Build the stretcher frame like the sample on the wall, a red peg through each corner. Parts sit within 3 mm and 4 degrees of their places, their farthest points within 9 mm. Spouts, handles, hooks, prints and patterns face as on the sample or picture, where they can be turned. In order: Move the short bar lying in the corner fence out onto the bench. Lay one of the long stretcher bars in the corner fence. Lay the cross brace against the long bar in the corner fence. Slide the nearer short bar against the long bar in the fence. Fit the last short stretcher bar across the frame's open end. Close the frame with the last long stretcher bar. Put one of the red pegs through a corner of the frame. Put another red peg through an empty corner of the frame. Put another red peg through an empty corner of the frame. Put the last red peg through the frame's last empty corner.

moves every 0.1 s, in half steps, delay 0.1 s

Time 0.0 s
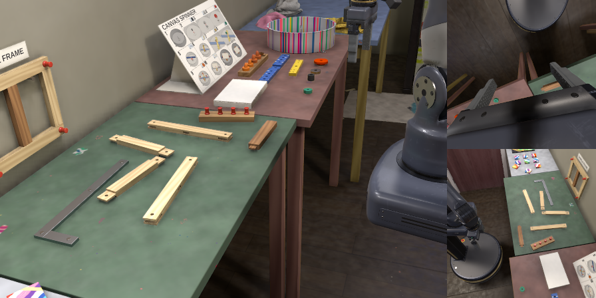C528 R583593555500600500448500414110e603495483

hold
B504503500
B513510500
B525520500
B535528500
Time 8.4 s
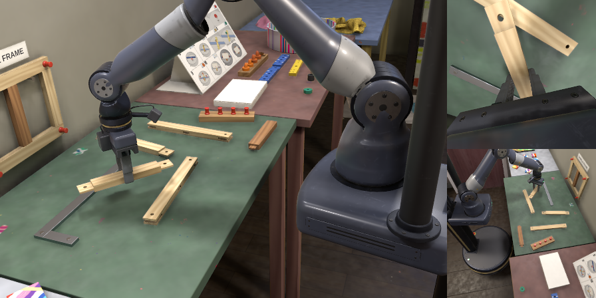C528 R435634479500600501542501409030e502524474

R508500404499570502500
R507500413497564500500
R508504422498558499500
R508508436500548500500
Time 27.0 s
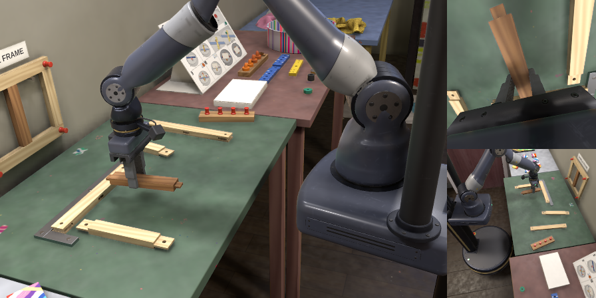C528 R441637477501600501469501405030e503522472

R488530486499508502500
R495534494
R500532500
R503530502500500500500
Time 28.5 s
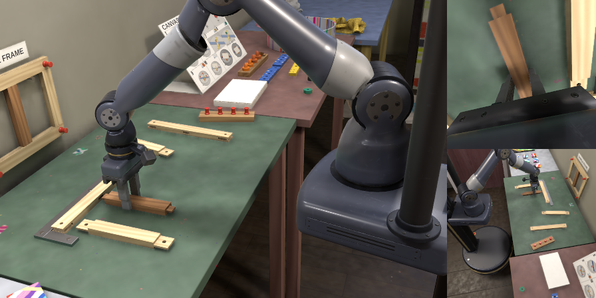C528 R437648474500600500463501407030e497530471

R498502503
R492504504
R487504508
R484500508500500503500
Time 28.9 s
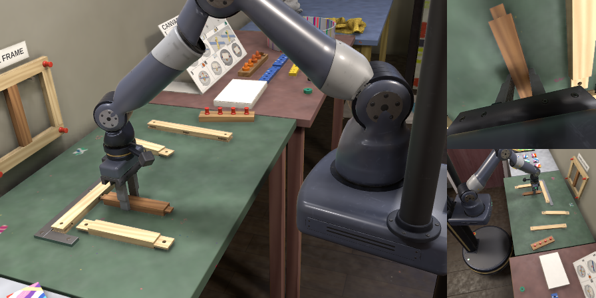C528 R436648475500600501463501407030e496531471

R480500510500500503500
R473500513501500506500
R473500513
R474500511501500508500
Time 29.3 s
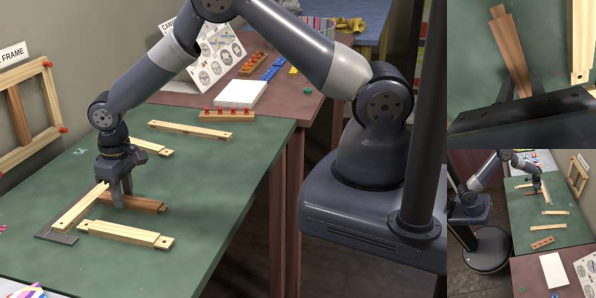C528 R433648476500600500464500407030e495533472

R474500511
hold
R484500508501500506500
R492500504502500504500
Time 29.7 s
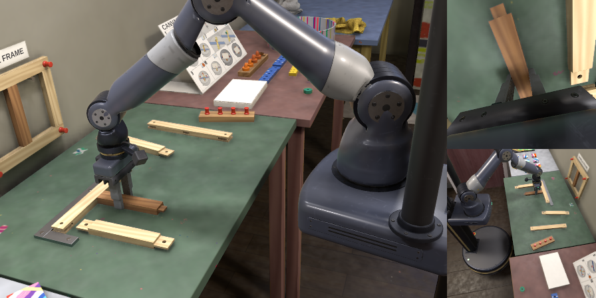C528 R432648476500600500464500407030e494534472

R499500502500502503500
R502500501502502501500
R502500501
R502500501
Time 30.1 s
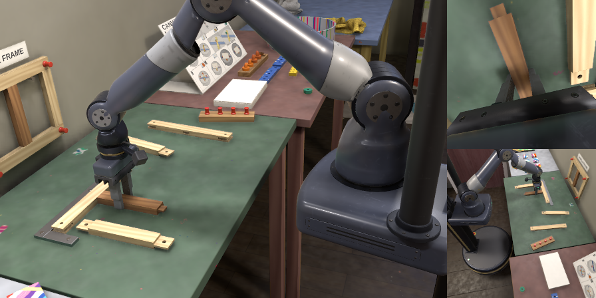C528 R432648476500600500464500407030e495533472

hold
hold
R502500501500500500523
hold
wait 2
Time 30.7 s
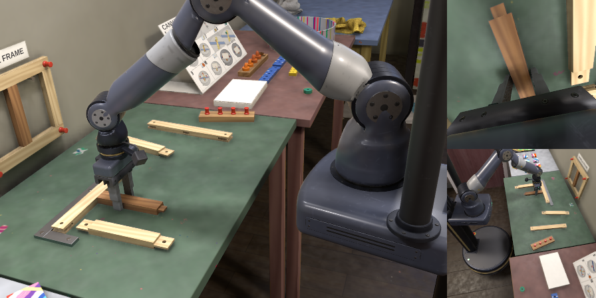C528 R432649476500600500464500407043e495533472

hold
hold
R503490500
R503474500
R502456501
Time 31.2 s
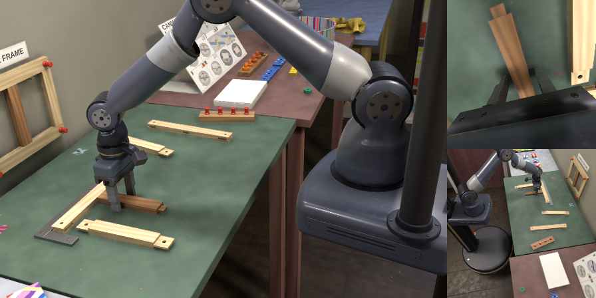C528 R433648476500600500463501407053e495533472

R502446501
R505450484
R507464450
R507480423
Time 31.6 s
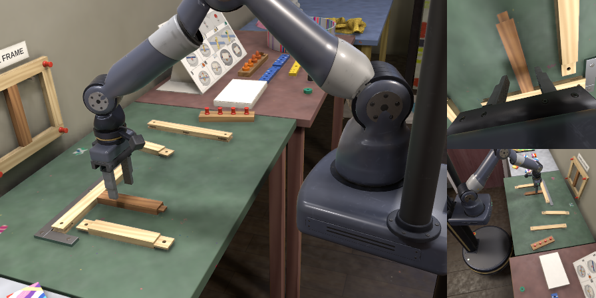C528 R433638475500600500463500407053e499527471

R508492409
R508498412
R506500428
R506500448
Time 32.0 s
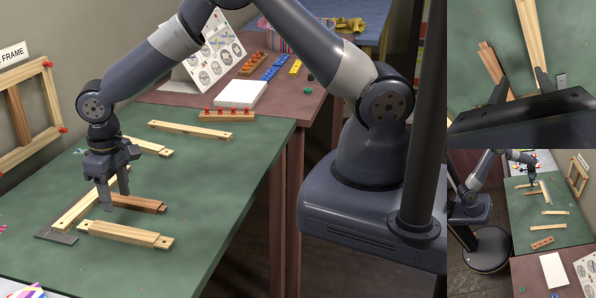C528 R434636456500600501463501407053e501525461

R505500464
R504500481
R503500492
hold
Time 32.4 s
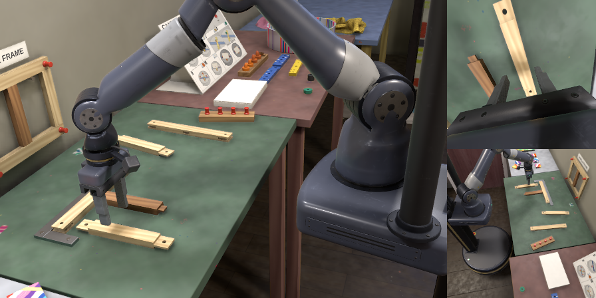C528 R435636448500600501463501407053e501526457

R502498501
hold
R502506501500502500500
R502522501
R502536501
R502544501
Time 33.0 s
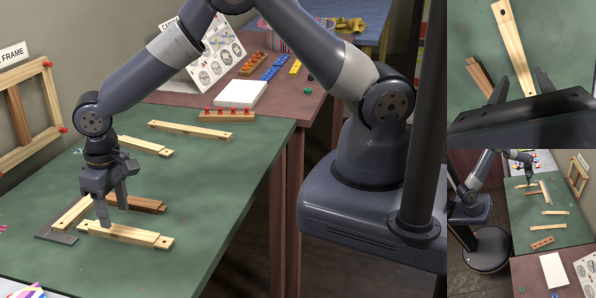C528 R435639448500600501463501407053e500527457

R502540501
R502532501
R502518501
hold
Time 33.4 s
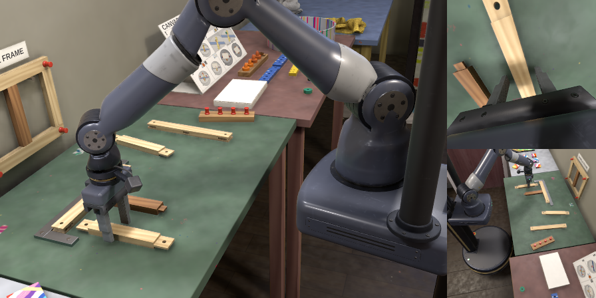C528 R435647448500600501463501407053e496532456

R503500500
hold
hold
R502498501500500500460
R502498501500500500460
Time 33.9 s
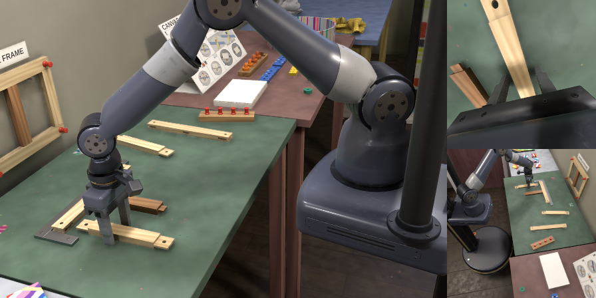C528 R435649447500600501463501407053e496532456

R502498501500500500460
R502498501500500500461
hold
hold
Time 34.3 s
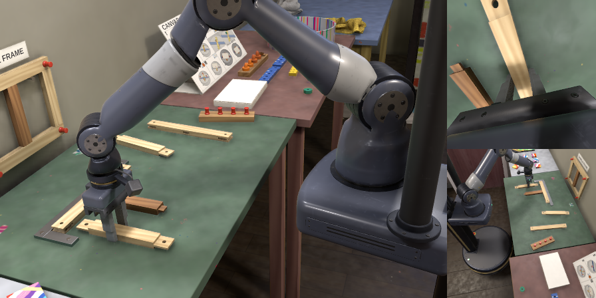C528 R435648448500600501463501407031e496532456

R498494496
R488488489
R483490485
R483498485
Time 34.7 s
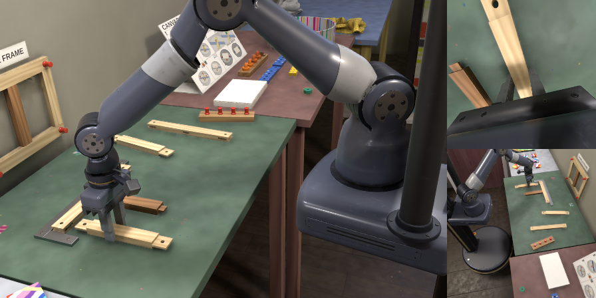C528 R433647446501600501463501407030e495533456

R490502490
R496500495499498502500
hold
hold
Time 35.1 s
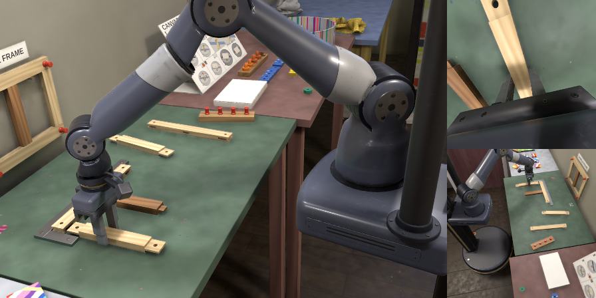C528 R431648444500600501463501407030e494535455

hold
R496502502
R489504504500502500500
R483502510
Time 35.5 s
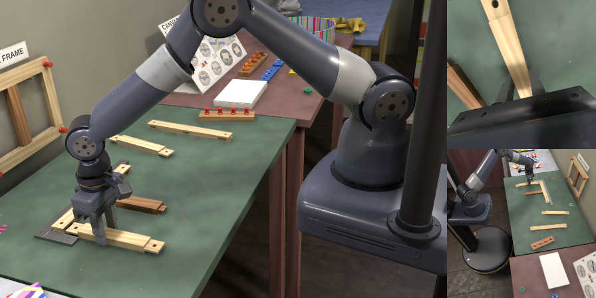C528 R430648444500600500463500407030e494535455

R480500513500500503500
R476498512
R469498515
R465498517501500506500
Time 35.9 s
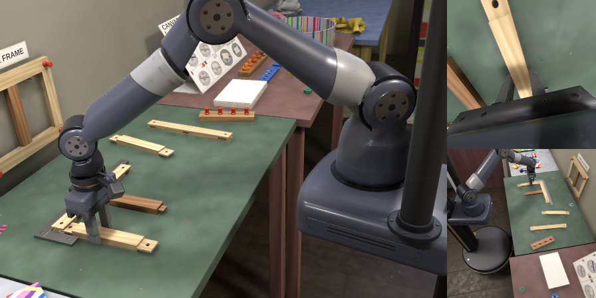C528 R426648446500600500463500407030e492538456

R465498517
R465498517500500507500
R472498514
R475498514
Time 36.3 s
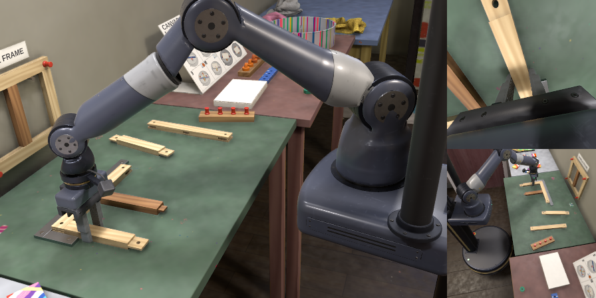C528 R422648448500600500463500407030e490542457

hold
R484498508502502507500
R494498505504502505500
R499498502503502502500
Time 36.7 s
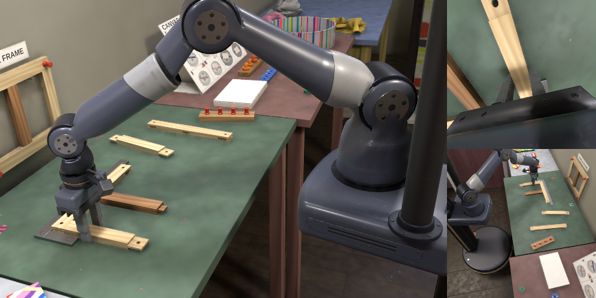C528 R421648448501600499463500407030e489542457

R502498501
R503498502
hold
R502498501500500500500
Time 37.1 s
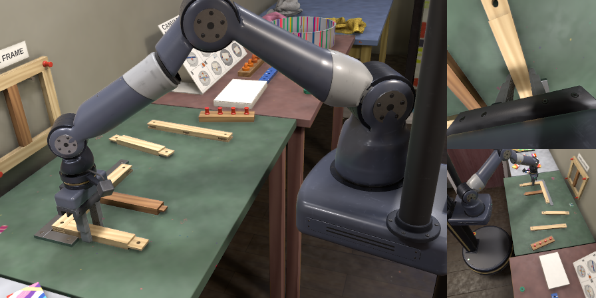C528 R421648448501600500462500407030e490541457

hold
hold
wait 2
R503498500502500501523
hold
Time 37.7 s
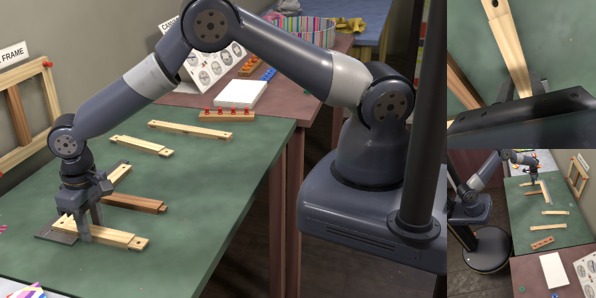C528 R421648448501600500463501407030e490542457

hold
hold
hold
hold
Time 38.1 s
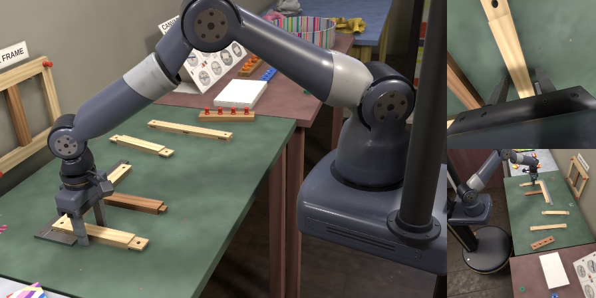C528 R422648448501600501463501407053e490541457

R502488501
R502472501
R503454502
R504442505
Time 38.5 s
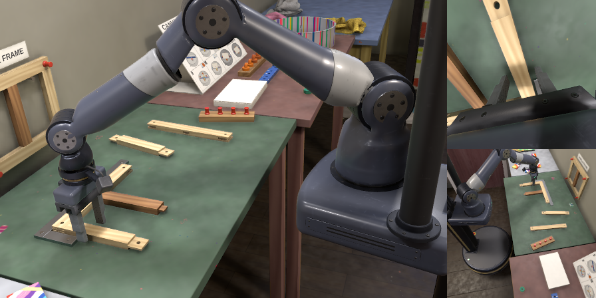C528 R421645448501600501463501407053e491540457

R504446528
R508466563500504500500
R512484596500506500500
R511494613500506500500
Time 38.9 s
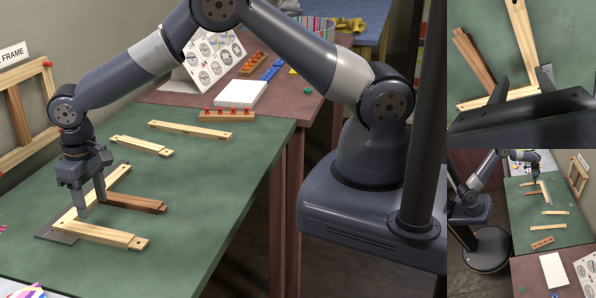C528 R422636457500600501461501408053e494534461

R511500620500506500500
R511500623500508500500
R513498621500508500500
R513498624500506500500
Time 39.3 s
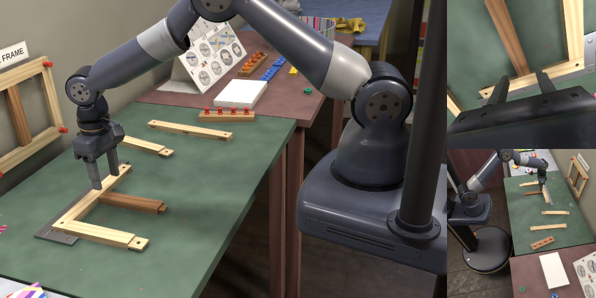C528 R424635484501600500456501410053e495533474

R513500621500506500500
R513500624502508501500
R513500621502508501500
R513500621500506500500
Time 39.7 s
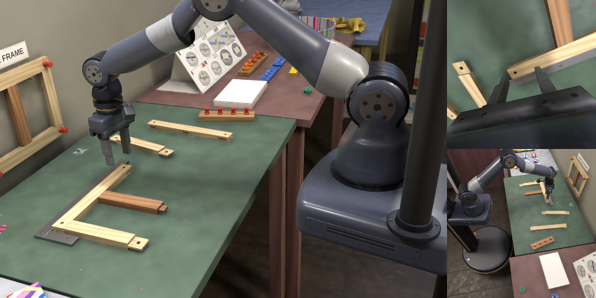C528 R425636510500600500451500413053e496535488

R512500618500506500500
R512498616502506501500
R511498600502506501500
R510500584
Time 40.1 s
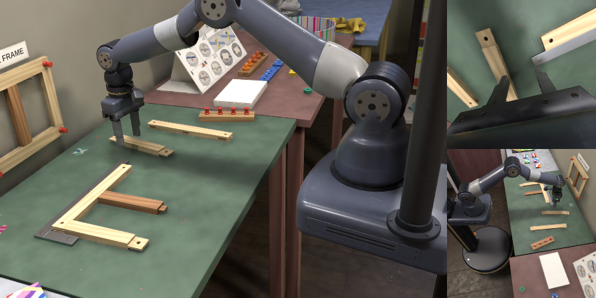C528 R427636536500600500447500415053e497542501

R506500562500504500500
R506498539
R503498522
hold
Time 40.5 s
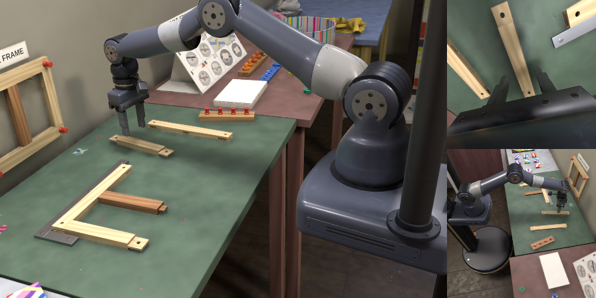C528 R428636548500600500445500416053e497549508

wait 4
R501498498
hold
hold
hold
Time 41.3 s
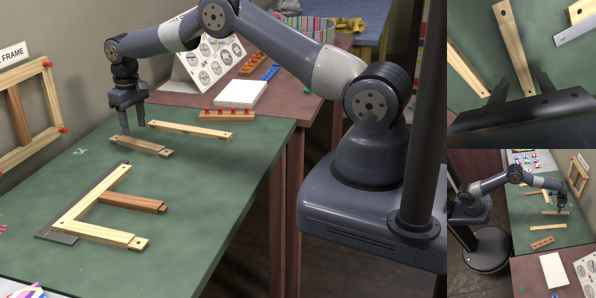C528 R428636548500600500445500416053e497550509

R503516500
R501532498
R501544498
R502544501
R503536500
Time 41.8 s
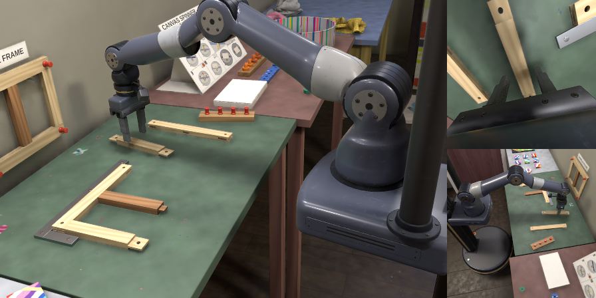C528 R428642548500600500445500416053e496553509

R503524500
R503512500
hold
hold
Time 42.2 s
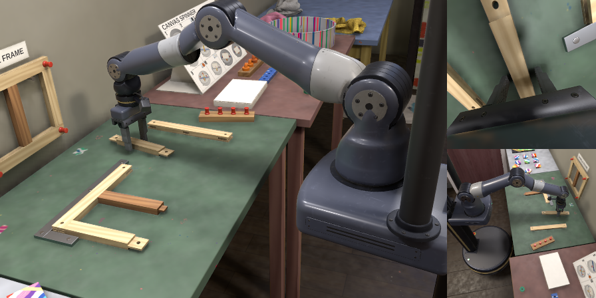C528 R428648548500600500445500416053e495556510

hold
R500498500502500501460
R500498500502500501460
R501498498500500500460
R503498500500500500460
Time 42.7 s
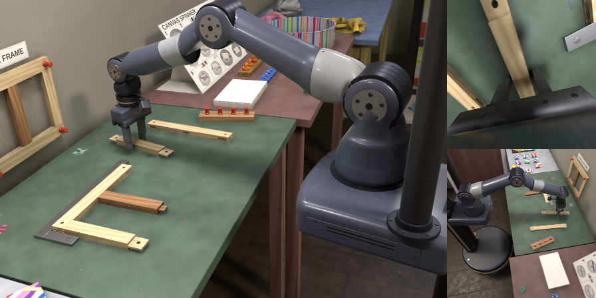C528 R428648548500600501445501416039e495556510

R503498500500500500465
hold
R502488501
R502472501
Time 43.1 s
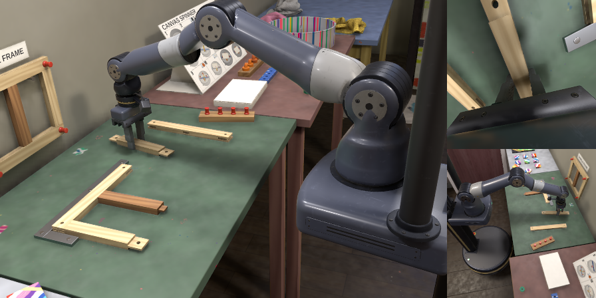C528 R428648548500600501445501416030e495556510

R503454500
R504442495
R512446477500498500500
R529462447500494500500
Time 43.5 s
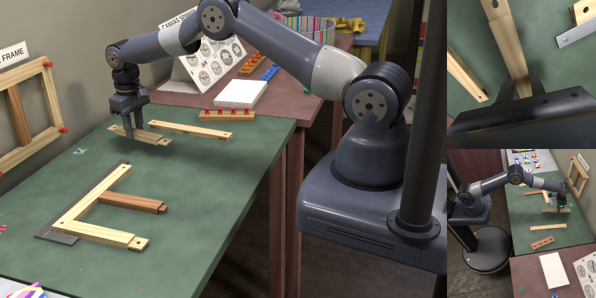C528 R428638548500600501445501416030e497551509

R545478419500490500500
R551488401498488499500
R557496393498488499500
R557500393498488499500
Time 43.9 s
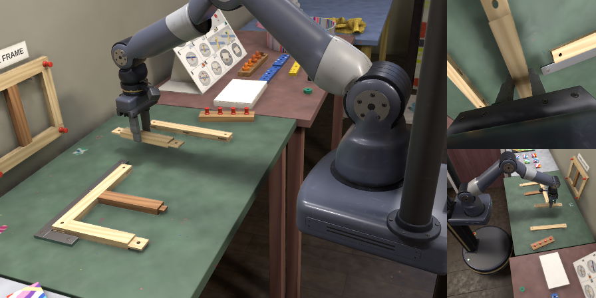C528 R438635529500600501452501412030e502534500

R555500399500488500500
R548502411500490500500
R538508431498492499500
R531514448498494499500
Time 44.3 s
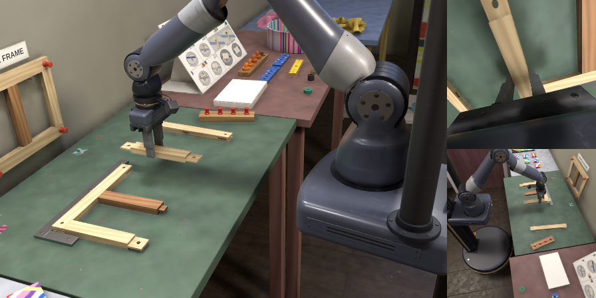C528 R449635509500600501459501409030e508521489

R522518464498496499500
R515522473500496500500
R510528483
R506534492
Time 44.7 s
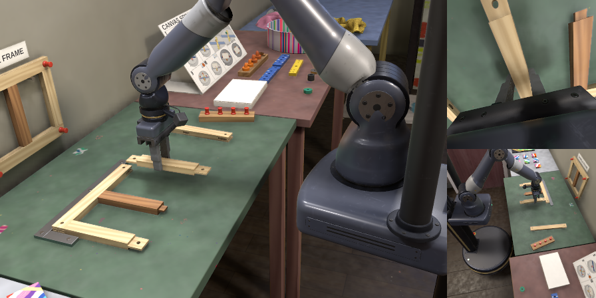C528 R453640501500600501462501407030e509520485

R504534498
R503528500
R502518501
hold
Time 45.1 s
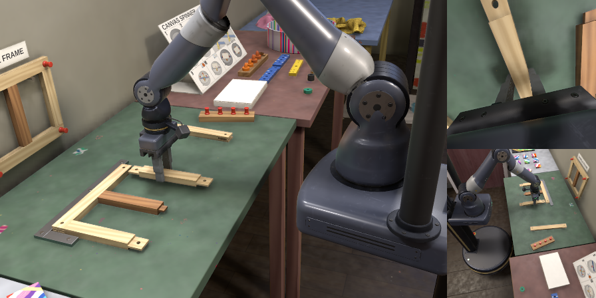C528 R453647501500600501462501407030e505523486

hold
R503498500
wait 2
R496502505
R488504509
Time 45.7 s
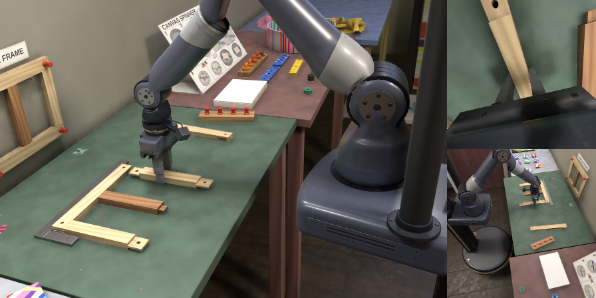C528 R453648501500600501462501407030e505524486

R484502511
R480500510500498503500
R474500511
R468500513502500504500
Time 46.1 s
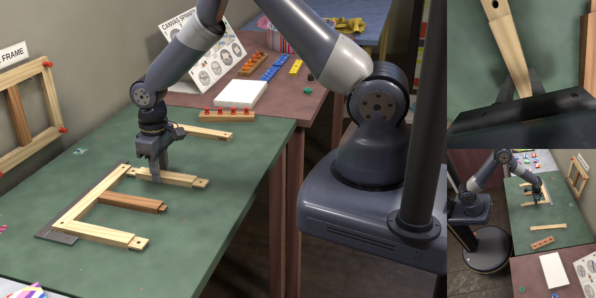C528 R450649503500600501463500407030e503526487

R465500514
R464500515502500507500
R464500515
R468500513
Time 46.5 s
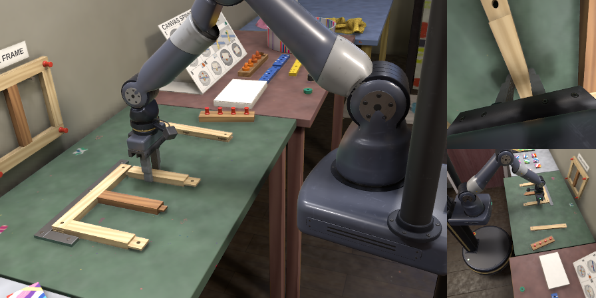C528 R445649505500600501463500407030e501529488

R472498511
R474498511
R482498507502500507500
R492498504502500504500
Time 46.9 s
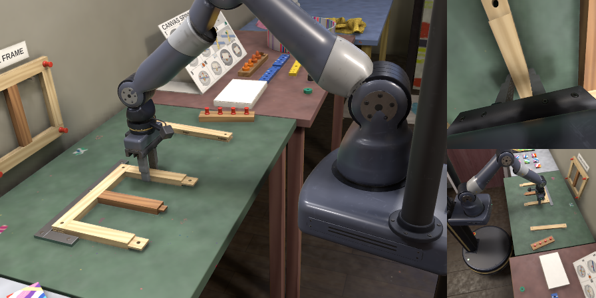C528 R444649505501600500463501407030e500531488

R498498503500500503500
R502498501
hold
R502500501502500501500
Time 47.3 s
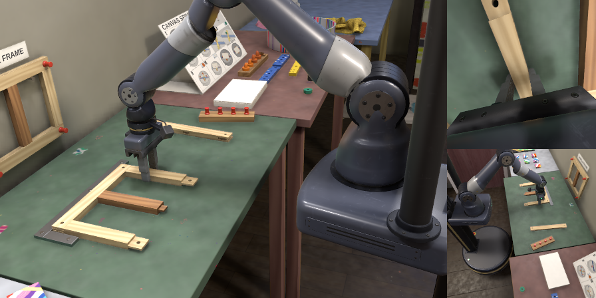C528 R444649505501600500463500407030e500530488

hold
hold
R502498501500500500500
hold
hold
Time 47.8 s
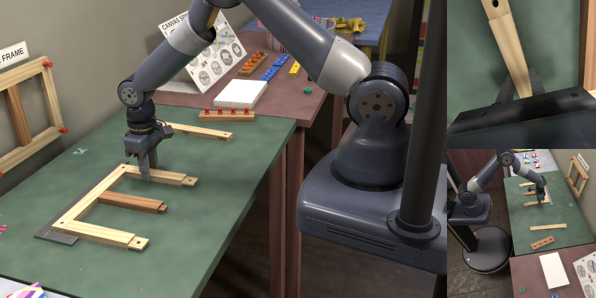C528 R444649505501600500463501407030e500530488

R503498500
R503498500500500500523
hold
hold
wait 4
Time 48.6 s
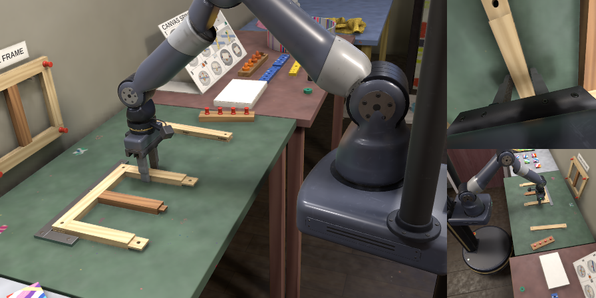C528 R444649505501600500463501407042e500530488

hold
hold
hold
R502492501
R503476500
